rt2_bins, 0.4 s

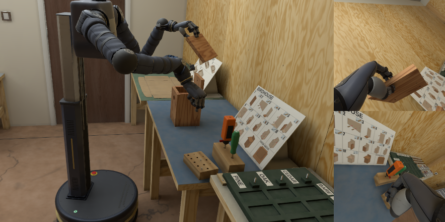R 571 -276 213, 2 2 -100, 86 -51 1, 0, tips 21 44 80, 18 46 124, 6 43 75, -10 40 66, -22 38 59. L 548 110 488, 69 -35 -64, -57 29 -77, 12, tips 15 -33 124, 24 -60 126, 6 -61 125, -11 -42 56, -22 -42 51. Base. Camera 468 -1525 723, -3 92 -39, 100 5 6

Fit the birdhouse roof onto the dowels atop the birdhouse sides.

0 128 128 128 128 128 128 255 128 128 128 128 128 128 128 128 128 128 128 128 128 128 128 111 97 127 109 89 170 254 128 128 128 128 128 128 128 128 128 128 128 128 128 128 128 128 128 128
